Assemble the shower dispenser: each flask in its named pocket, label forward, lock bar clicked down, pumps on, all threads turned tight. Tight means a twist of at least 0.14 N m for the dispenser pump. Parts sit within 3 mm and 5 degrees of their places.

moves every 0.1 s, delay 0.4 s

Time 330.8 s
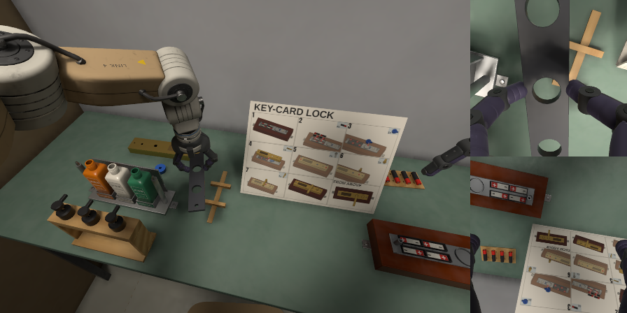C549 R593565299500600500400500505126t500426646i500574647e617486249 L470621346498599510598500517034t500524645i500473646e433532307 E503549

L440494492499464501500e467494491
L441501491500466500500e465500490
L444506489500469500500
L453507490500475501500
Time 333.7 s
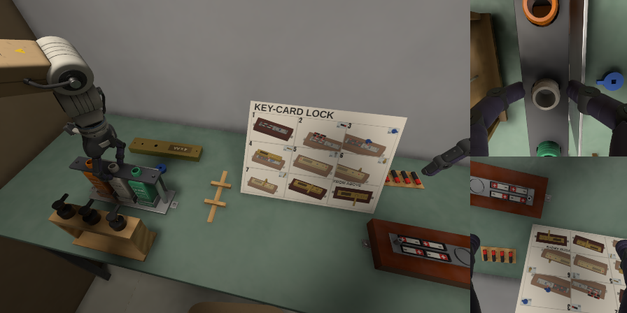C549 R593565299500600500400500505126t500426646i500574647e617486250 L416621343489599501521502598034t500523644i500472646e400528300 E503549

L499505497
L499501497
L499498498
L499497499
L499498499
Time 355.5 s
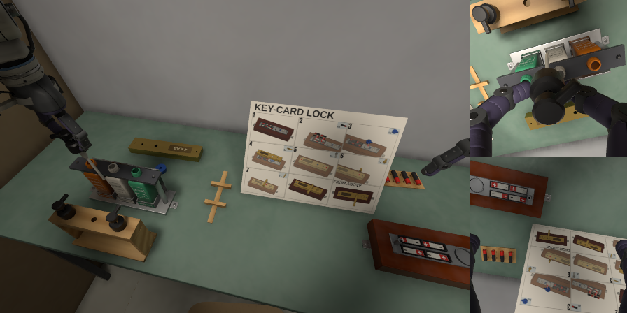C549 R594565299500600500400500505126t500426646i500574647e618486249 L415582331500600499407501536026t500521646i500478646e391502283 E503549

L500497513501465500500e513502509
L500497509501474500500
L500497505501484500500
L500499501500492500500
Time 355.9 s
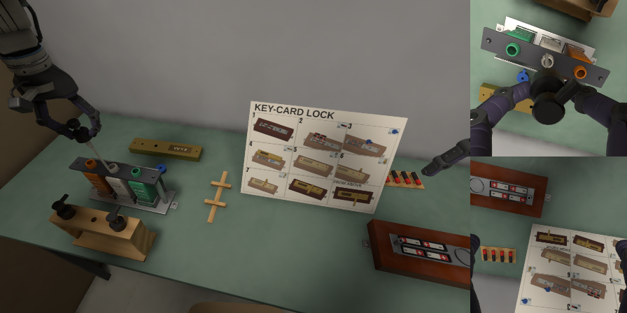C549 R594565299500600500400500505126t500426646i500574647e618486249 L416581338501600499403501476026t500521646i500478646e396502287 E503549

L500499498500498500500
hold
hold
L499508499499502501500
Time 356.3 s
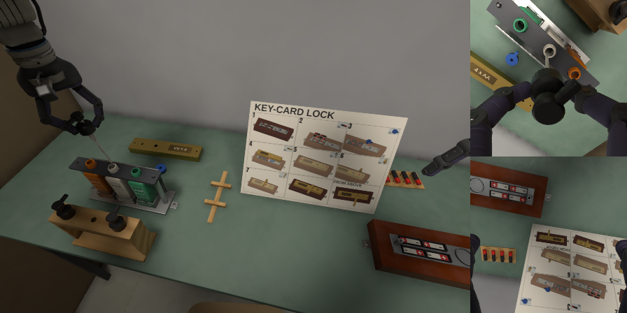C549 R593565299500600500400500505126t500426646i500574647e618486249 L416580342501600500416501445026t500521646i500478646e400502290 E503549

L498519500499503503500
L499529500499503502500
L500535499
L500539498500500500500
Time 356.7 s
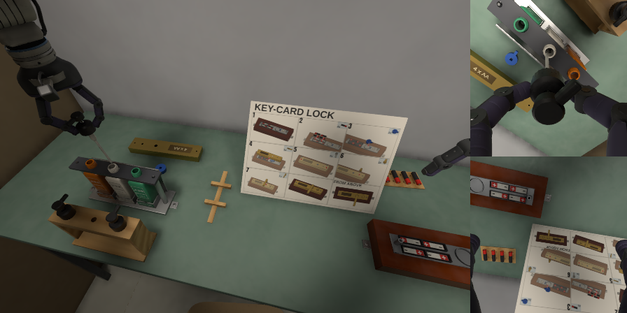C549 R594565299500600500400500505126t500426646i500574647e618486249 L416581342501600500416501445026t500521646i500478646e400502290 E503549

L499537498
L500532498
L500527498
L500522499
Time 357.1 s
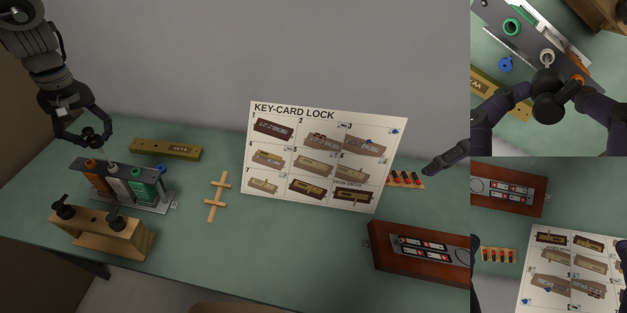C549 R593565299500600500400500505126t500426646i500574647e618486249 L415594342498600498415498448026t500521646i500478646e399508293 E503549

L500519499
L500517499
L500515498
L500509498
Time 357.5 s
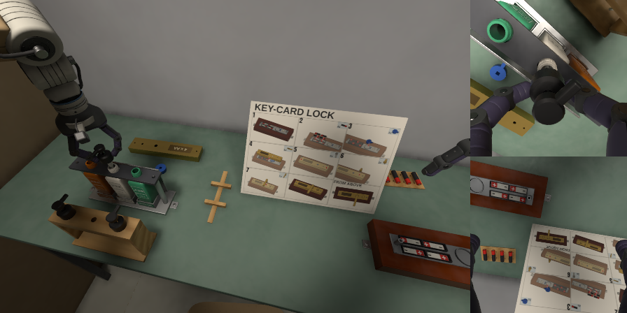C549 R594565299500600500400500505126t500426646i500574647e618486249 L415607342498600498415498447026t500521646i500478646e398516295 E503549

hold
hold
L500500499500504500500t500478491i500533485
L500500499500511500500t500477490i500534484
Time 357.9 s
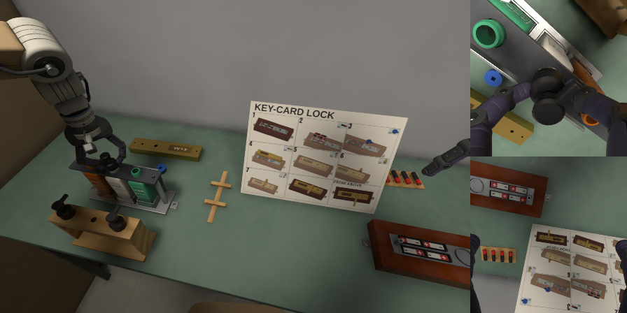C549 R594565299500600500400500505126t500426646i500574647e618486249 L415614342498600498415498447026t500521646i500478646e398521297 E503549

L500499499500529500500e500504501
L500499499500546500500
L500500499500556500500e502503502
L501500499500559500500e500504501
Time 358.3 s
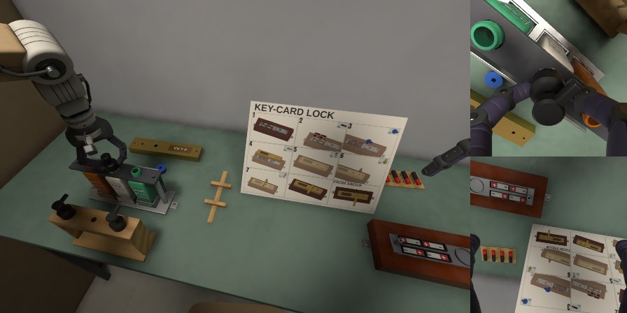C549 R593565299500600500400500505126t500426646i500574647e618486249 L415615342498600499413498451026t500521646i500479646e398522297 E503549

L501500498500558500500
L500500498501559500500e499501500
L501499498501559500500
L501499498500558500500e499503500
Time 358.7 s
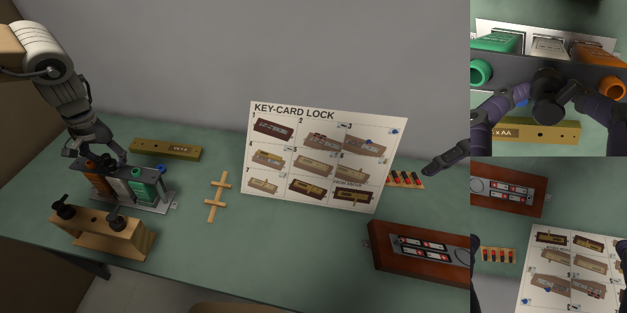C549 R593565299500600500400500505126t500426646i500574647e618486249 L416615343498600500401498512026t500521646i500479646e397522297 E503549

L500500498500560501500e498505500
L500500498500558501500
L500500498501559500500e499501500
L500500498500558500500
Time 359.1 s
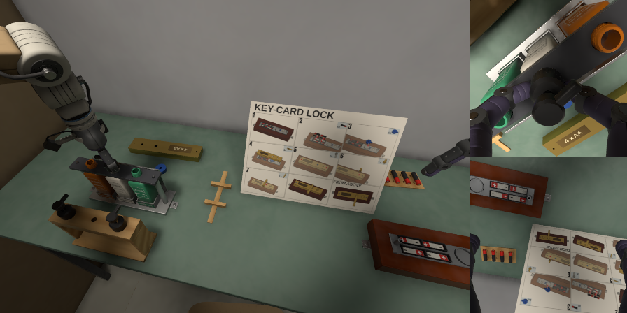C549 R593565299500600500400500505126t500426646i500574647e618486249 L416615343498600502442498582026t500521646i500479646e396522296 E503549

L499500498500558500500e497504499
L500499498500559500500
L499499498500559500500e499504500
L499500498501558500500
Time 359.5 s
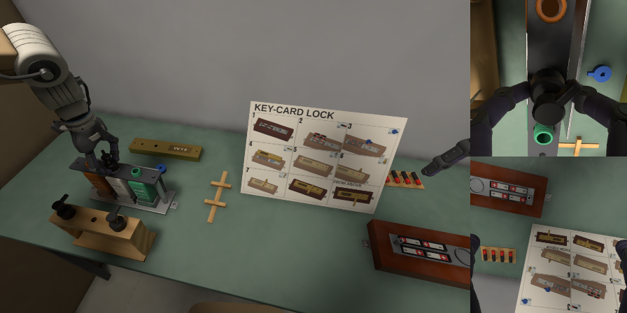C549 R593565299500600500400500505126t500426646i500574647e618486249 L416615342500600503520497598026t500521646i500478646e395522296 E503549

L499500498500557500500e500504501
L499499498500558500500
L499500499500558500500
L499500499500555500500
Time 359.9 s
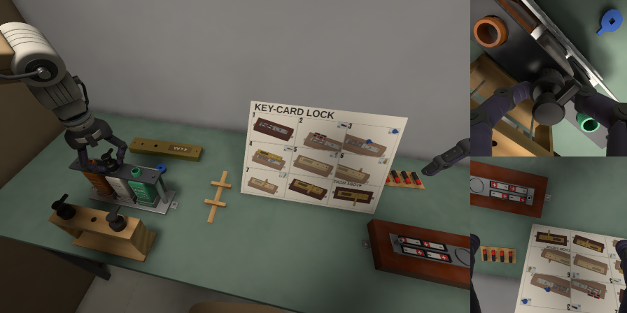C549 R594565299500600500400500505126t500426646i500574647e618486249 L416615342501600502586498550026t500521646i500479646e394523295 E503549

L499499498500535500500
L500499498500515500500
hold
hold
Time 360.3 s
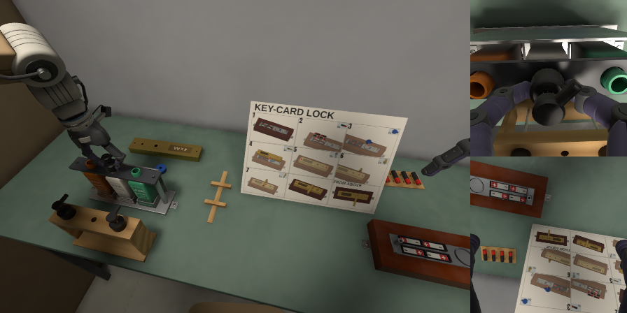C549 R594565299500600500400500505126t500426646i500574647e618486249 L416615342502600500596498472026t500521646i500479646e394522295 E503549

Lt500482493i500526489
Lt500494498i500510497
Lt500501500i500499500
Lt500503500i500497500
Lt500505500i500496500
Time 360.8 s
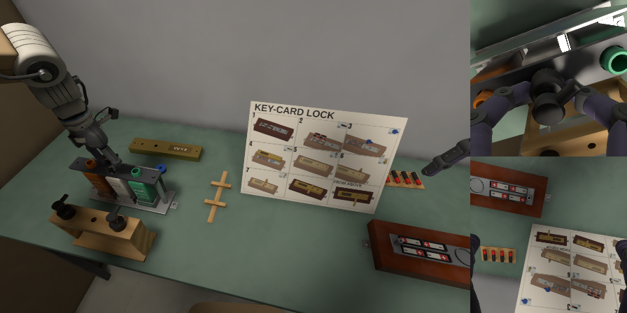C549 R594565299500600500400500505126t500426646i500574647e618486249 L416615342502600499587498451026t500521646i500478646e395521296 E503549

Lt500506500i500496500
L499499499
Lt500502500
L500499499500496500500
L500499499500476500500
